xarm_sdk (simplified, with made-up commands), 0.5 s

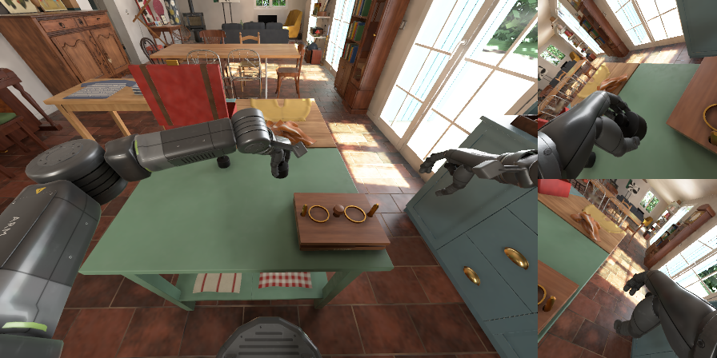R 459 -446 183, 21 1 -98, 98 1 21, 57, tips 15 11 124, 24 82 125, 7 82 125, -10 40 66, -21 39 60. L 548 -38 156, 9 -5 -99, -88 47 -10, 47, tips 16 -18 124, 21 -80 125, 3 -80 126, -12 -73 122, -28 -74 109. Base. Head 0 40. Camera 123 -2 530, 70 0 -71, 0 -100 0
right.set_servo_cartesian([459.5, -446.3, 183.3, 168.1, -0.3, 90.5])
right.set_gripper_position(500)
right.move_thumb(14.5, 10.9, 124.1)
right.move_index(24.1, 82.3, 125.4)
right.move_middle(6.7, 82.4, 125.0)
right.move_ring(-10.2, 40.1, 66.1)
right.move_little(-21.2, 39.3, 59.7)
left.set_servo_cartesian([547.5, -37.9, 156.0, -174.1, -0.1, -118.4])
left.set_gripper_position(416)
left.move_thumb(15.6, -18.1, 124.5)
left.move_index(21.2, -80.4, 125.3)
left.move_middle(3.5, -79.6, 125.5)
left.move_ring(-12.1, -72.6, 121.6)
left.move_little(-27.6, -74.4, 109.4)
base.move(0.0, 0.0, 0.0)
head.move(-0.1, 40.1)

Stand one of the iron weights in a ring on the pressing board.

right.set_servo_cartesian([459.3, -446.2, 183.5, 168.0, -0.3, 90.5])
right.set_gripper_position(503)
right.move_thumb(14.6, 11.4, 124.1)
right.move_index(24.1, 82.5, 125.4)
right.move_middle(6.6, 82.9, 124.7)
right.move_ring(-10.2, 40.1, 66.2)
right.move_little(-21.6, 39.5, 59.2)
left.set_servo_cartesian([495.8, -149.5, 157.3, -174.0, -0.1, -128.0])
left.set_gripper_position(283)
left.move_thumb(16.7, -50.1, 114.5)
left.move_index(20.2, -59.0, 121.3)
left.move_middle(4.4, -66.8, 122.4)
left.move_ring(-12.1, -73.4, 121.6)
left.move_little(-27.5, -74.2, 109.4)
base.move(-0.1, 0.0, 0.0)
